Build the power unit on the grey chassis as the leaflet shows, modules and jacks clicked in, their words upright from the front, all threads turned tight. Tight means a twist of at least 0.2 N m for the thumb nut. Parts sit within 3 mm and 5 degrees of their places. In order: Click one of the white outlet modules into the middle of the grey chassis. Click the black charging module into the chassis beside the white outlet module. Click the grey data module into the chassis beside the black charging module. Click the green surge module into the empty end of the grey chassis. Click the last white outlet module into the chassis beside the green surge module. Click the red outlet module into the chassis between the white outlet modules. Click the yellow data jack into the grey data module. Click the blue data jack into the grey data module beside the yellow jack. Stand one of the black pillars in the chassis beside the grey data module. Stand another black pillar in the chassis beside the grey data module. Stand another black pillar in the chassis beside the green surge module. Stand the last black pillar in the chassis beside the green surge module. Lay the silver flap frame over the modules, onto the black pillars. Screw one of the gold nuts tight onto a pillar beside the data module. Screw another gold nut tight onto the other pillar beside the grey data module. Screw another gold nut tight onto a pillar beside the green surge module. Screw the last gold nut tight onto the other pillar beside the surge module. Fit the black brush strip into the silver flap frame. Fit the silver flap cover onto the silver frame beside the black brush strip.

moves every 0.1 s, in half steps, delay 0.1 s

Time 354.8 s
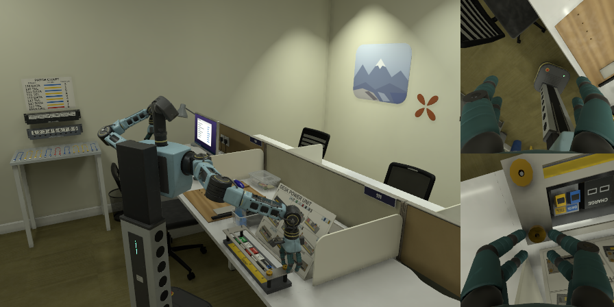C516 R557703553499600500467500594031t519476631i519524631m481523631r481477631e486625569 L382631762500600501597501476112t519566631i519434631m481434631r481566631e316611746

R482498515500364500500
R485498510500394500500
R489500504500432500500
R494500502
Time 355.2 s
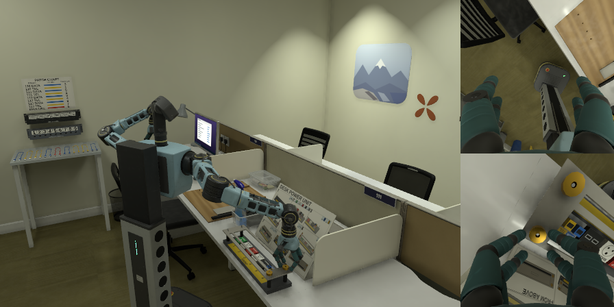C516 R555703556499600499411500545031t519476631i519524631m481523631r481477631e483625568 L382631762500600501597501476112t519566631i519434631m481434631r481566631e316611746

hold
hold
hold
hold
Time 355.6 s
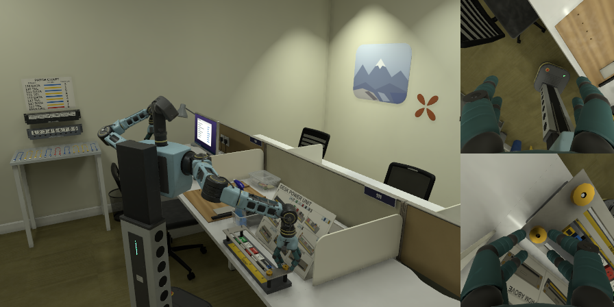C516 R554703556499600499405500531031t519476631i519524631m481523631r481477631e483625568 L382631762500600501597500476112t519566631i519434631m481434631r481566631e316611746

hold
hold
R499498503
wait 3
R498500501500502500500t500505500i500495500m500496500r500505500
R500500500500506500500
R500500500500512500500t500505500i500495500m500496500r500505500
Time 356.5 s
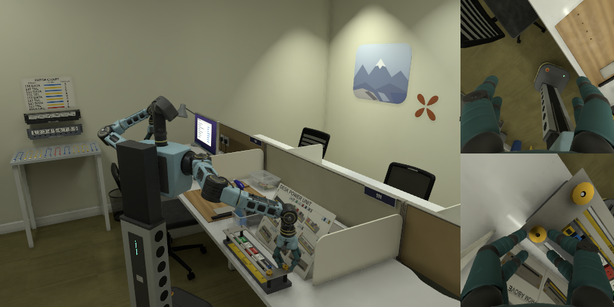C516 R554703556499600499405500531027t519478631i519522631m481522631r481479631e483625568 L382631762500600501597500476112t519566631i519434631m481434631r481566631e316611746

R504498499500524500500t500505500i500495500m500496500r500505500
R506498498500544500500t500501500i500499500m500496500r500505500
R509498495500570500500m500496500
R511500489500602500500t500504499i500494498m500497499r500503499
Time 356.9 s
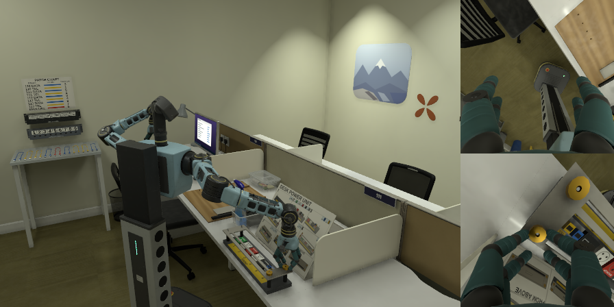C516 R555703556499600500411499545022t519481631i519520632m481517631r481484631e483625568 L382631762500600501597500476112t519566631i519434631m481434631r481566631e316611746

R514500486499630498500t500508497i500487495m500492497r500509496
R514500480499648498500t500513495i500481493m500486494r500514493
R510498477500658500500m500487494r500514493
R503498475500660500500t500512496i500481493m500490496r500509496
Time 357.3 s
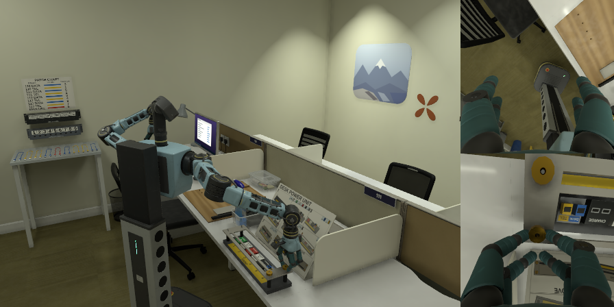C516 R557703554499600500458500591018t519483631i519518631m481508627r481494627e486625569 L382631762500600501597500476112t519566631i519434631m481434631r481566631e316611746

R499498475500662500500m500494498
R493498477500662500500e496504500
R488498479500662500500e490502497
R484498481500662500500e488500496
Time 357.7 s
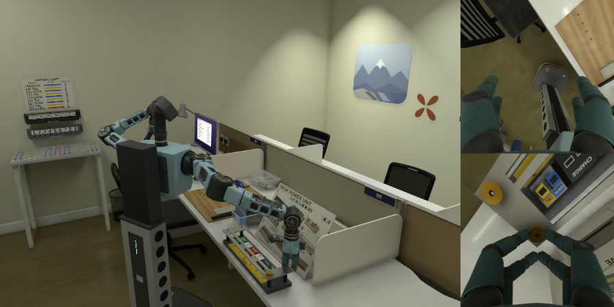C516 R557703550500600501542500591018t519483631i519517631m481507627r481495627e487624569 L382631761500600501597500476112t519566631i519434631m481434631r481566631e316611746

R479498485500662500500e487490494
R477500490500662500500
R474500495500662500500
R475498501500662500500
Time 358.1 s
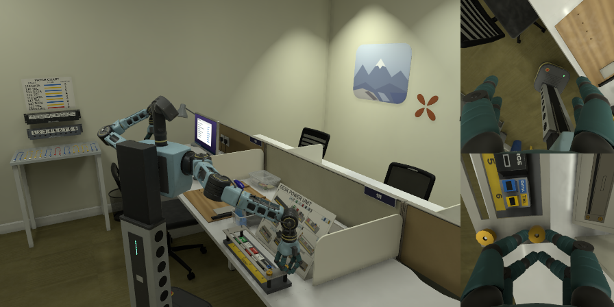C516 R554703547500600501596500527018t519483631i519517631m481507627r481495627e485624569 L382631761500600501597501476112t519566631i519434631m481434631r481566631e316611746

R475498508500664500500
R477498513500664500500
R481500516500664500500
R485500521500662500500
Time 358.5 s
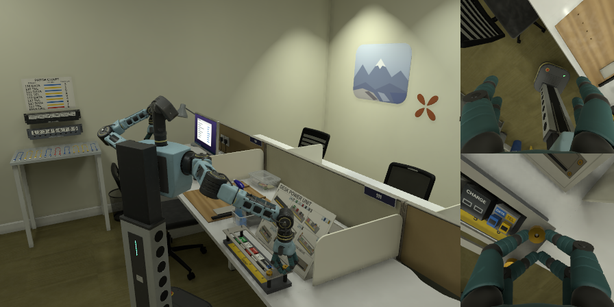C516 R550703548500600500583500444018t519483631i519517631m481507627r481495627e482621568 L382631761500600501597500476112t519566631i519434631m481434631r481566631e316611746

R488500524502662499500
R493500526502662499500
R499500526502662499500
R506500526500662500500
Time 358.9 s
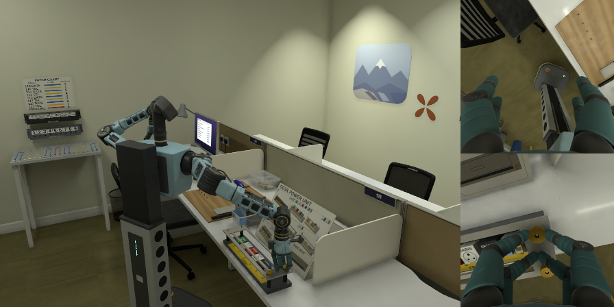C516 R548703551501600500511500401018t518483631i519517631m481507627r481495627e480617567 L382631761500600501597500476112t519566631i519434631m481434631r481566631e316611746

R510500526500662500500
R516500524500662500500
R521500520500658500500
R520500514500636500500
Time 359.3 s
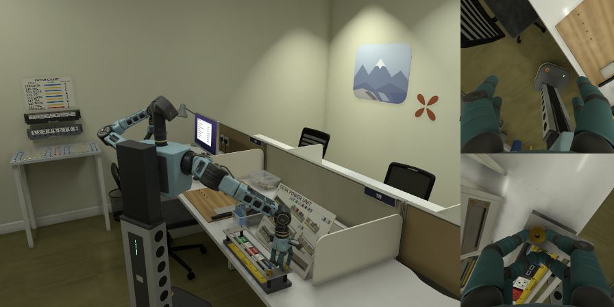C516 R549703555500600499431500428018t519483631i519517631m481507627r481495627e483613569 L382631762500600501597500476112t519566631i519434631m481434631r481566631e316611746

R516500509500608500500
R512500504500568500500
hold
hold
